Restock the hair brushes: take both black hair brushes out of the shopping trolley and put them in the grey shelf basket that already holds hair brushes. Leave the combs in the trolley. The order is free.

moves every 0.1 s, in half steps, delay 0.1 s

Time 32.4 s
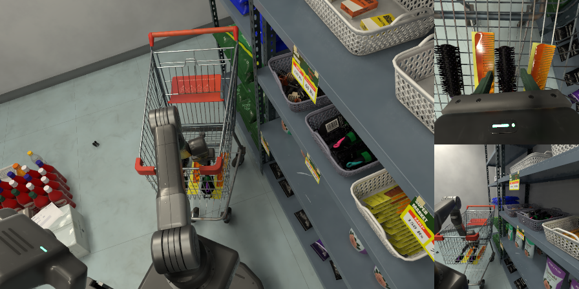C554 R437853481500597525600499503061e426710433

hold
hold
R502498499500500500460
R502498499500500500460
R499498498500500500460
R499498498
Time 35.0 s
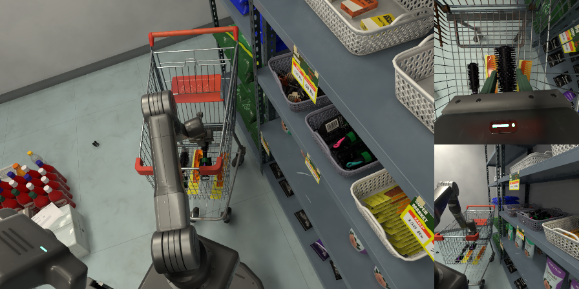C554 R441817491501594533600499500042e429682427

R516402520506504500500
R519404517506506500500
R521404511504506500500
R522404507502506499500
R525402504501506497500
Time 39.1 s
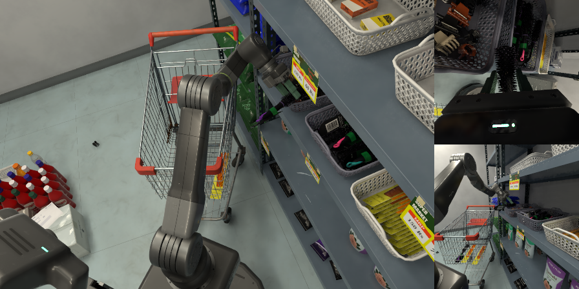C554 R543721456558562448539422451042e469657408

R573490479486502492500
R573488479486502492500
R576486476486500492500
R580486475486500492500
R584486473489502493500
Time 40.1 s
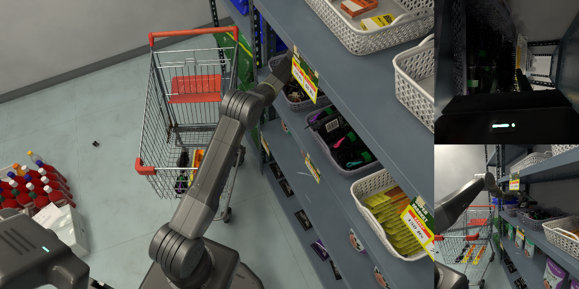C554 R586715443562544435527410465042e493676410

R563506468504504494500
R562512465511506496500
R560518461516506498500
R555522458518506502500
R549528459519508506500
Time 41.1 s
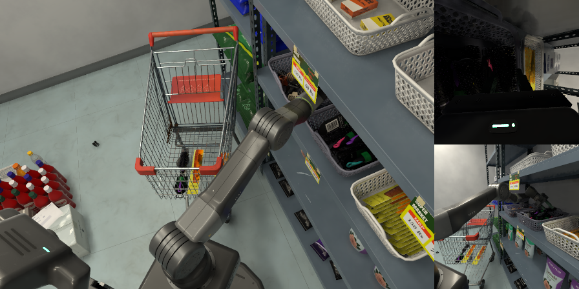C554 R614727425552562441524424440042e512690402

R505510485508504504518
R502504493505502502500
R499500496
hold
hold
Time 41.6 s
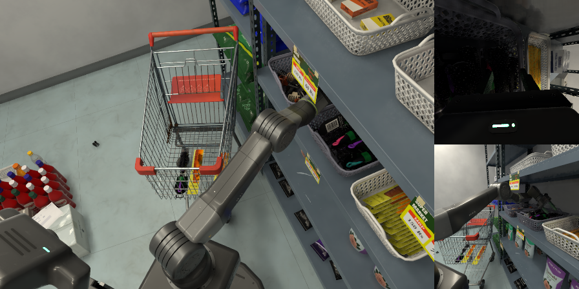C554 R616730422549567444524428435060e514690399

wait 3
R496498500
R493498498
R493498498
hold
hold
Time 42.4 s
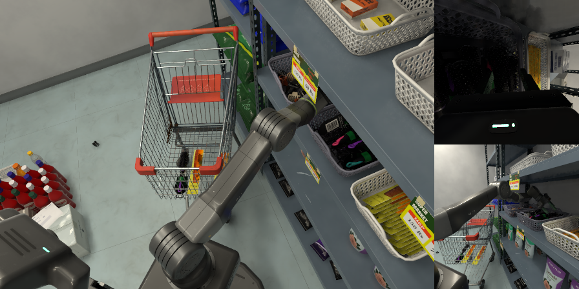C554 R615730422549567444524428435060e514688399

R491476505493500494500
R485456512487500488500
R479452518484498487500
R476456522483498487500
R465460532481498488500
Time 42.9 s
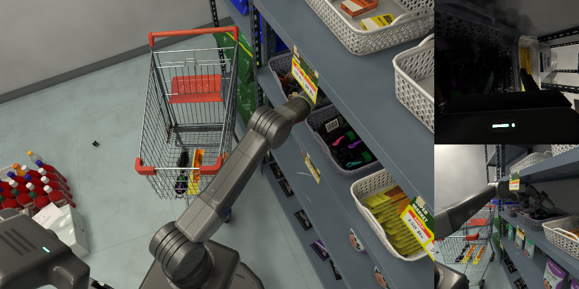C554 R612721426555555438518419444060e511689402

R451466541479496491500
R437472549483494495500
R429480552489494500500
R425490551493494505500
R426498548496494508500
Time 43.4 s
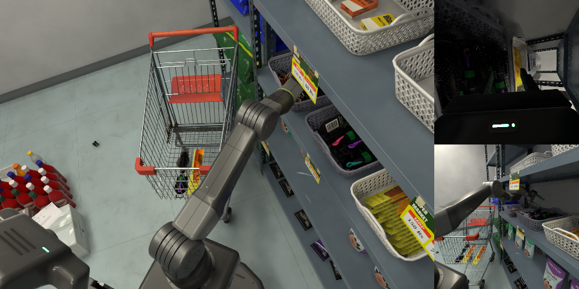C554 R598715438560545434517412455060e503687408

R423502545498492507500
R420506542499492509500
R418506539501492508500
R418508537502490506500
R416508533502490506500
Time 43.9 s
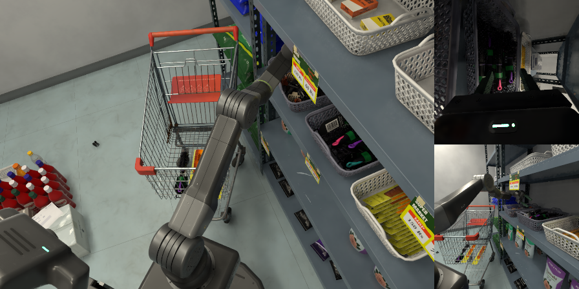C554 R574717451563549439527413459060e487674412

R416506531504492505500
R420508527507492506500
R423506522507492506500
R424504519509494507500
R425502521512494509500
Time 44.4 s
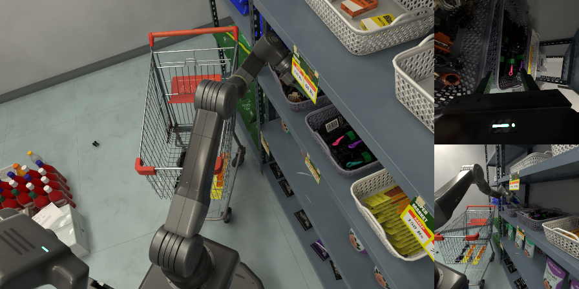C554 R553719459564555447535417456060e474664412

R427502521515494512500
R426504519517496513500
R424504519520496514500
R418504521521494516500
R408506523524492519500
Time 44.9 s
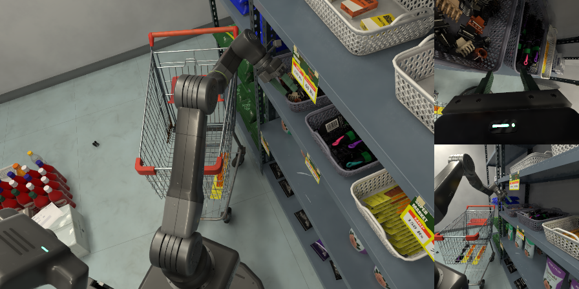C554 R534720464560568459545428447060e465655409

R399508526527492520500
R393508527527490520500
R389512528525486521500
R389514528523480521500
R391516529520476520500
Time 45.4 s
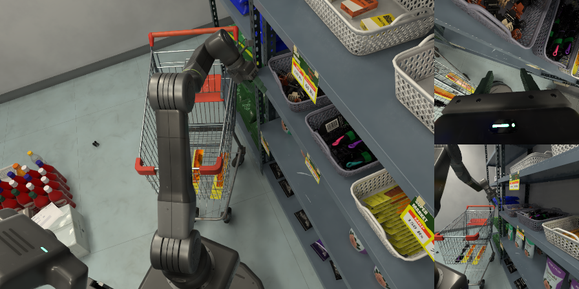C554 R505723472549585483563452439060e452643400

R396518530518474521500
R400522530516474522500
R407526530516472522500
R410532529514472520500
R412538526515472522500
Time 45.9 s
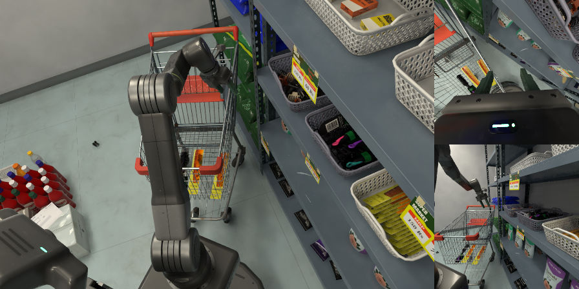C554 R478730481533594508584474452060e442637394

R413544524517474524500
R414550521517476524500
R411558520515476524500
R414568517515478524500
R418574515513482523500
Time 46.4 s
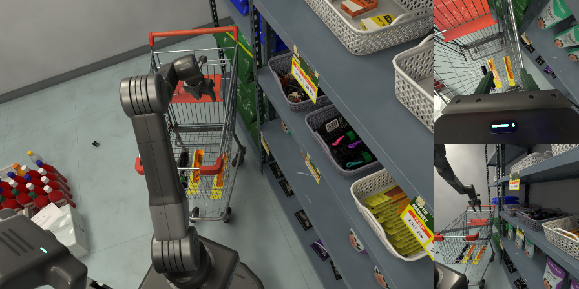C554 R453744487509596526596499471060e437637394

R423580511511486519500
R430584507507490514500
R436588504506492511500
R439592503503494509500
R444594499503496508500
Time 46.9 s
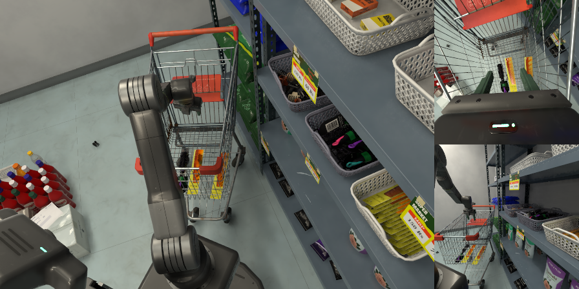C554 R433767490492594533597515482060e431646403

R452594496501496504500
R455598493501496502500
R459600492501496502500
R464600488500496500500
R467598485500496500500
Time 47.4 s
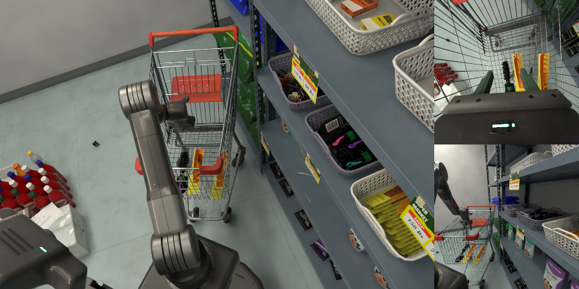C554 R420795489488594533597517486060e423662415

R470594483500496500500
R474588482499496498500
R479578482499496498500
R482566485502496499500
R487554488502496499500
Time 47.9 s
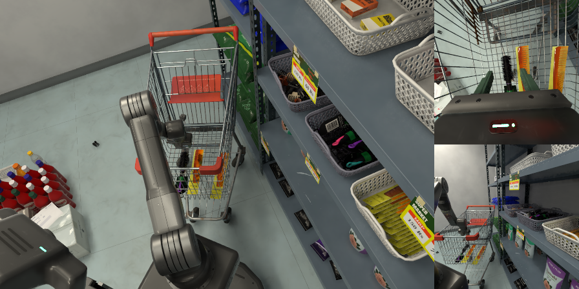C554 R413819485488594532598516489060e415680423

R491542488
R495522491500498500500
hold
hold
hold
hold
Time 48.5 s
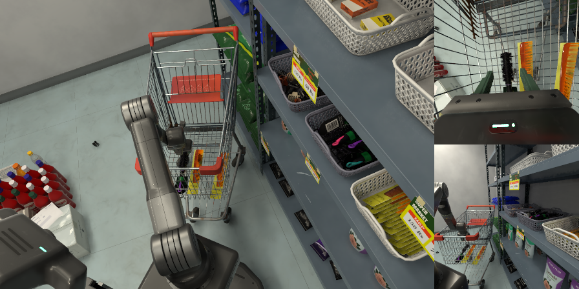C554 R411827483488594532598516491060e412687425

R502498499
R504498499
R504498499
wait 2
R497524499
R491550499500498500500
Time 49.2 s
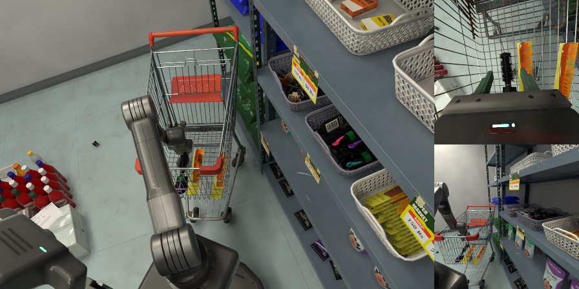C554 R411827483488594532598516491060e413687426

R489566498
R489564498499496498500
R490560495
R490552497
R493544498
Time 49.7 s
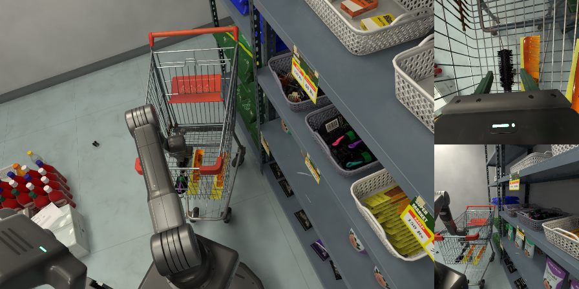C554 R408843483488594531599515494060e410702429

R496536500
R497526499
R497518499
hold
hold
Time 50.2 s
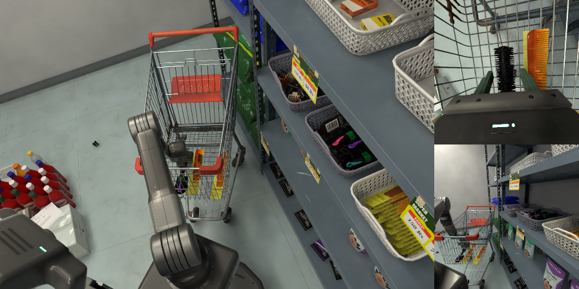C554 R407853483488594531599515494060e408712430

R501498497500500500460
R501498497500500500460
R499498498501500502460
hold
R502498499502500499460
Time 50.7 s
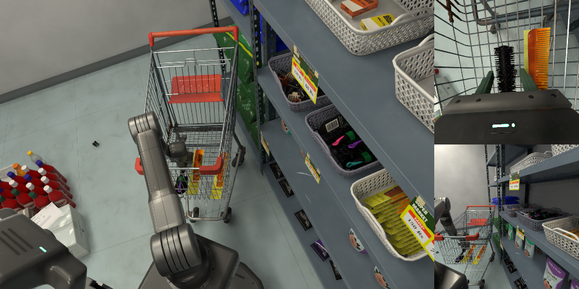C554 R407853483487594531599515494046e408711430

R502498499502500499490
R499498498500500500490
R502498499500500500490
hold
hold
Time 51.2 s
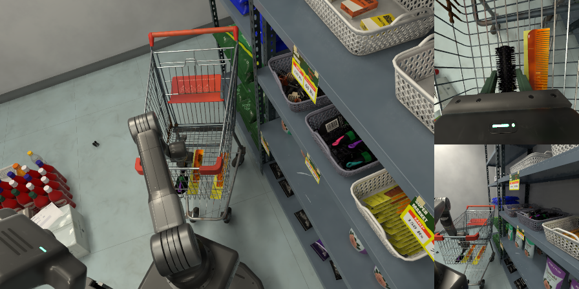C554 R407853483488594532599515494041e409711430

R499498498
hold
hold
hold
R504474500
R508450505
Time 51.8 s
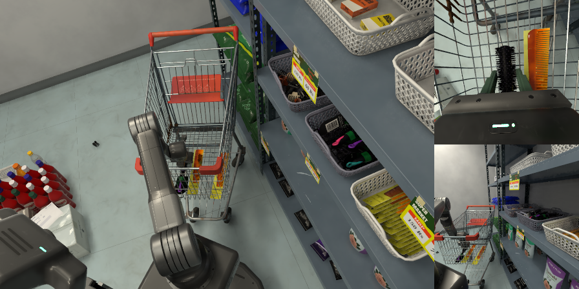C554 R407852483488594532599515494041e409710430

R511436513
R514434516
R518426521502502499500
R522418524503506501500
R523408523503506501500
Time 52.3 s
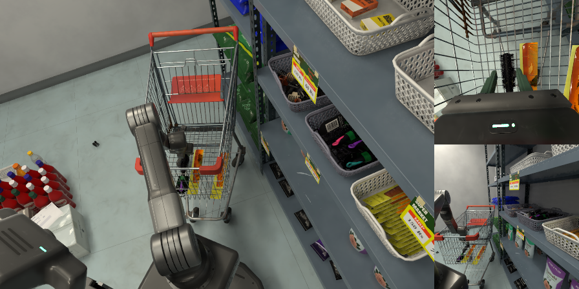C554 R411834488488594533599515493041e413694428

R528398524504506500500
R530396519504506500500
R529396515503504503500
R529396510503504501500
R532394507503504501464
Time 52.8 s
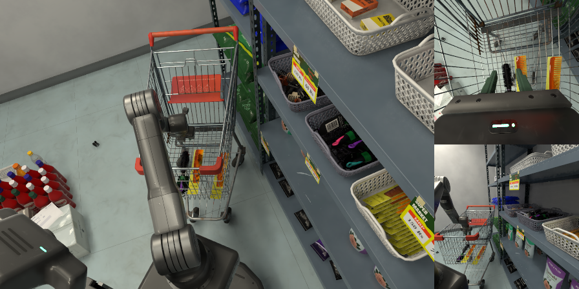C554 R418807494488592537598517488031e420672421

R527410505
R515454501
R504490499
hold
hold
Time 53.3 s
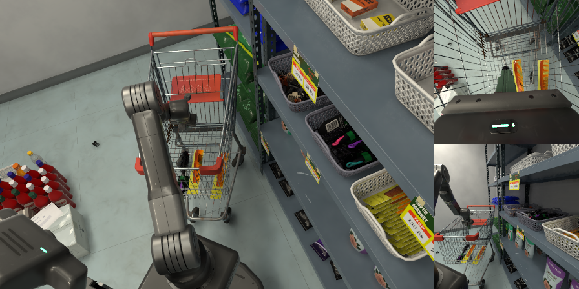C554 R423793495488592537598518487000e424664417

R499502496500500500540
R492524490500498500540
R486548484499498498540
R481568477497498499540
R478578474497496499540
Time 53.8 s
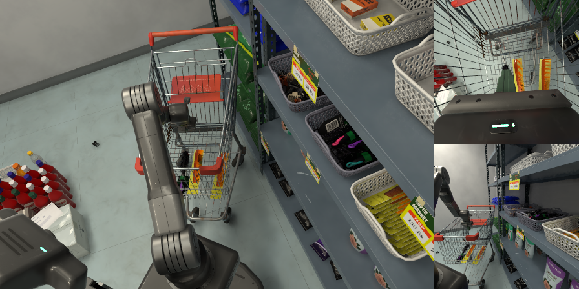C554 R421798493489592537598517488000e422668419

R476578475499496498540
R477572477499496498526
R481562477497496499500
R484554480
R487544483498498501500
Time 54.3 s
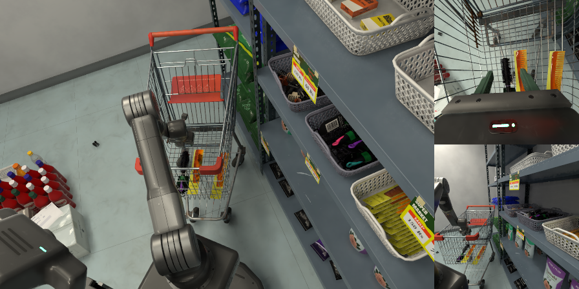C554 R414820487489593534598515491059e415684425

R491534486498498501500
R495518491
hold
hold
hold
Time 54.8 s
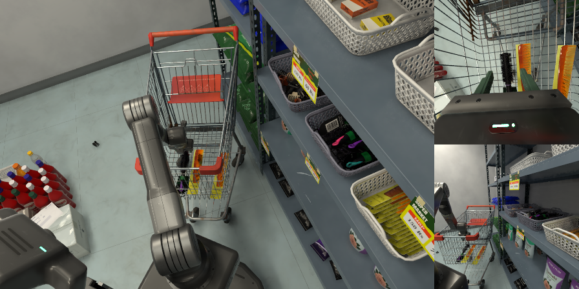C554 R412827484488594533598515492059e414687426

R496524500500498500500
R491552499
R486568497499496498500
R484566497499496498500
R486562497500496500500
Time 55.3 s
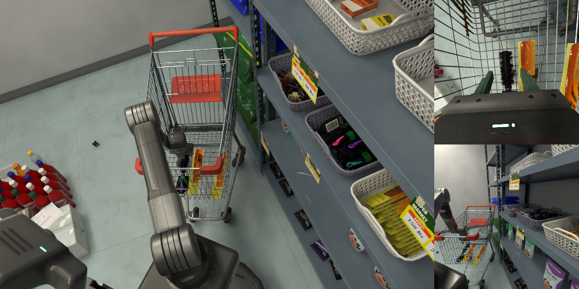C554 R410840484488594532599514494059e411700428

R490554497
R495544498
R495536498
R496526500
R497518499
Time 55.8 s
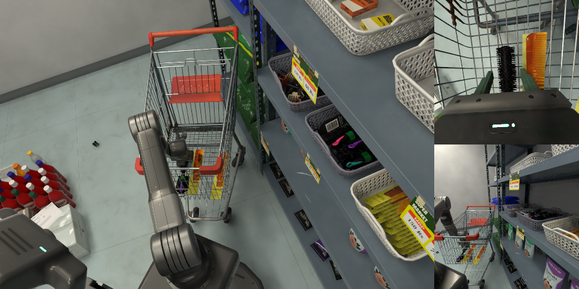C554 R408852484488594532599515495059e409710430

R499508498
hold
hold
R500498500500500500460
R501498497500500500460
R501498497500500500460
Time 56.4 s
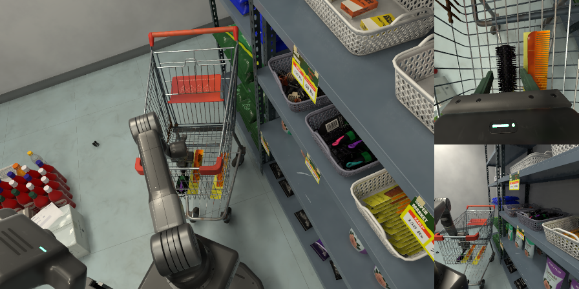C554 R407854484488594532599515495059e409712430

hold
hold
R500498500500500500460
R500498500500500500490
R501498497500500500490
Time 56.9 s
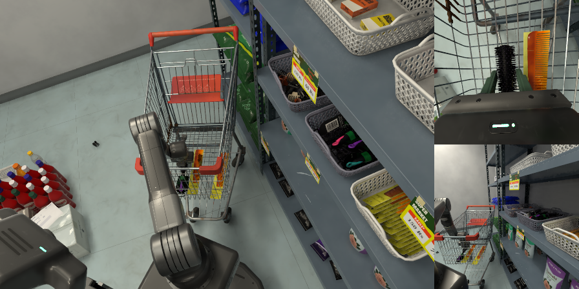C554 R407853484488594531599514495041e409712430

R501498497500500500490
hold
hold
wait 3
R504474500
R508450504
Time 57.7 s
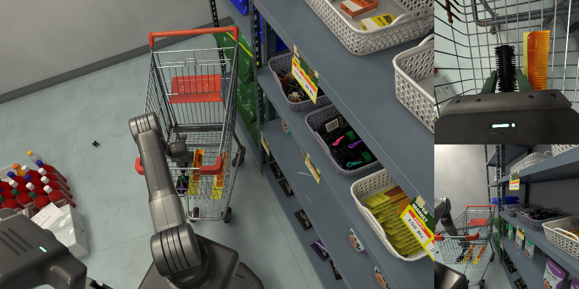C554 R408852484488594531599514495041e409711430

R510436511
R514434516502502499500
R523424517503504501500
R530416517504506500500
R535410519504506500500
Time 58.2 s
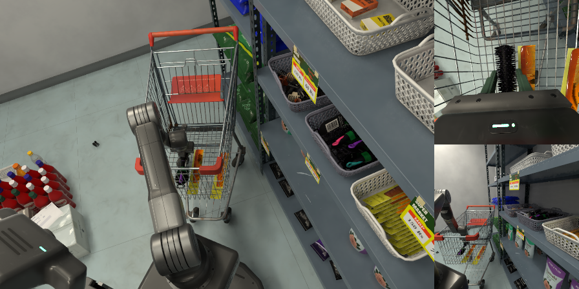C554 R412835488488594533599515493041e412698429

R537406518504506500500
R539402518504506500500
R540400515504506500500
R541402513503506501500
R540402511502506499500
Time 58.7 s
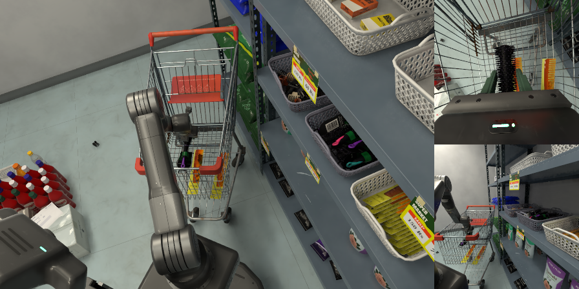C554 R423806494490592538598516488041e422674422

R542402510502504499500
R541404508502504499500
R544404505500506500500
R546404502499508498500
R549404499499508496500
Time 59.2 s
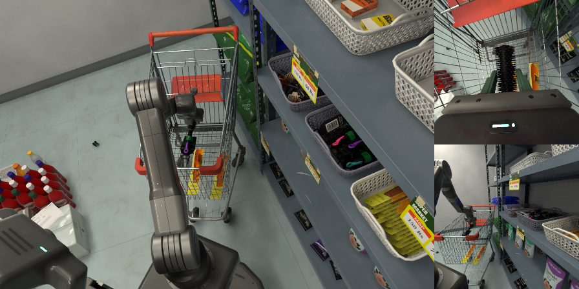C554 R434783496492592539597516484041e429660414

R550406497498508494500
R553408493495510493500
R557410492495514491500
R559410487493518488500
R564412483490520484500
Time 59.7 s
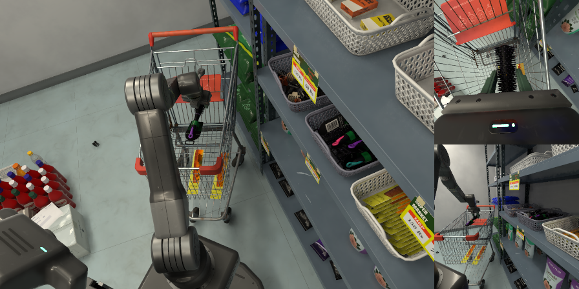C554 R450756494504593535595507471041e436644401

R566418478487524481500
R567426473486526480500
R567434469486526480500
R569442466485526482500
R571450461483528483500
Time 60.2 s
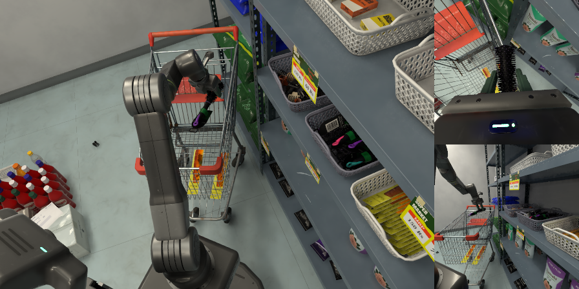C554 R466738488525594522587488452041e438639396

R574454458481528483500
R580458451479528484500
R584462450480526486500
R585470452481522488500
R580478456481518490500
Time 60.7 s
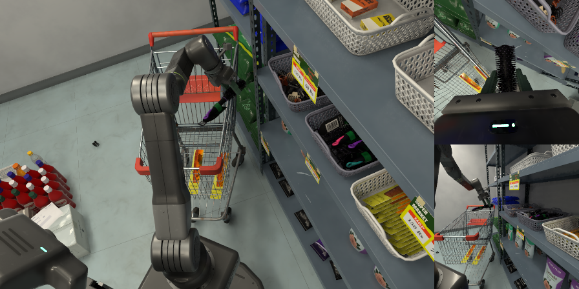C554 R490725475541591495568466436041e445638395

R572484463484512491500
R563488468485508493500
R552490474487506494500
R542492480491504493500
R523494487494502496500
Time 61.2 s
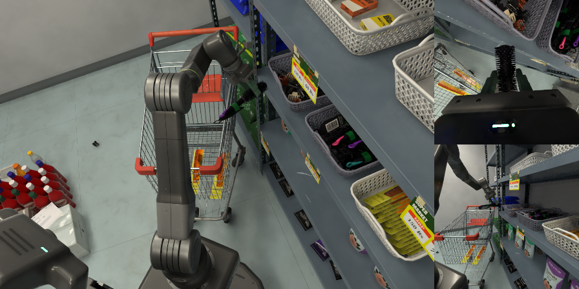C554 R506722468546587480560453436041e452641397

R509498495
hold
hold
R528492490493500494500
R556488479488500490500
